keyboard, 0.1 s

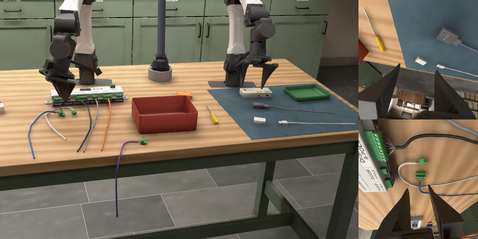R -351 695 1577, -28 95 -16, 52 0 -86, 42. L 307 655 1691, 0 86 -52, 99 9 15, 75. Camera 762, 3 43 90, 100 -6 0

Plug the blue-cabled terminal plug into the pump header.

R> a2 f1 s4 k1 e5 j2
